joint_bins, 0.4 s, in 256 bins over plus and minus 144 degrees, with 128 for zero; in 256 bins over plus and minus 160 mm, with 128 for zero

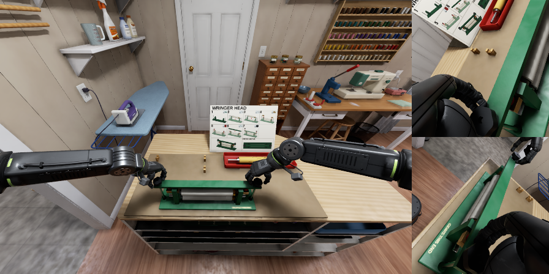R joints 98 60 -117 108 109 -49 -48, 448 -210 165, -1 -16 -99, 9 98 -16, 40, tips 13 13 105, 20 65 105, 5 66 105, -8 34 55, -18 33 48. L joints 103 61 -123 123 64 -46 41, 447 202 164, -15 8 -99, -85 50 17, 40, tips 13 -13 105, 20 -65 105, 6 -66 106, -9 -34 56, -18 -33 50. Torso joints 805. Base. Camera 138 1 665, 76 1 -65, 1 -100 0

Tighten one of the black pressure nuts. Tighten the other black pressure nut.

126 119 129 119 134 111 93 125 128 128 128 128 128 128 128 128 128 128 128 128 128 128 128 124 120 132 129 124 105 172 126 128 128 128 128 128 128 128 128 128 128 128 128 128 128 128 132 128 128 128
